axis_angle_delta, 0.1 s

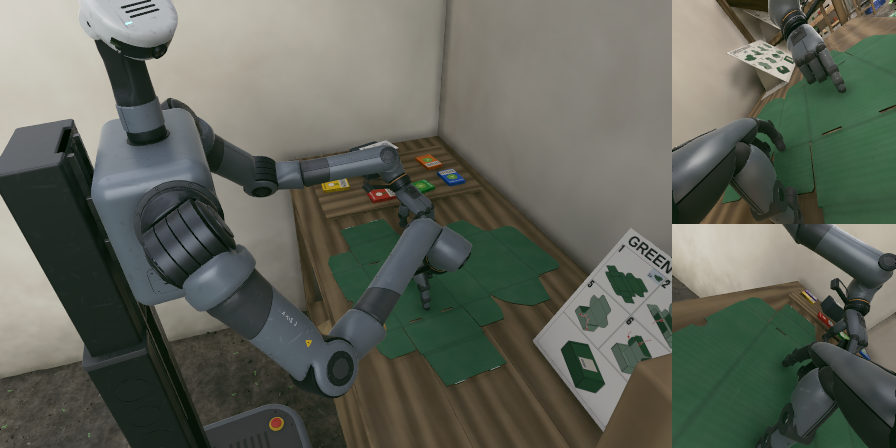R 534 -48 835, 0 1 -100, 5 100 1, 68, tips 17 -10 122, 29 105 123, 6 44 75, -13 40 66. L 646 146 837, 7 -16 -98, -37 91 -17, 33, tips 17 -13 110, 27 -80 112, 6 -43 75, -13 -41 67. Base. Camera 114 -771 1613, 25 78 -57, 94 -34 -6

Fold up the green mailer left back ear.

right position: 0.0 -0.1 -0.6; rotation: 0.98 0.20 0.00 1.0; gripper: 6.4; thumb: 0.0 0.3 0.0; index: -0.1 -0.4 0.1; middle: 0.0 0.0 0.0; ring: 0.0 0.0 0.0
left position: -0.3 0.5 -1.1; rotation: 0.92 0.33 0.23 2.2; gripper: 3.3; thumb: 0.0 0.0 0.1; index: 0.0 0.0 0.0; middle: 0.0 0.0 0.0; ring: 0.0 0.0 0.0
base: 0.0 0.0 0.0
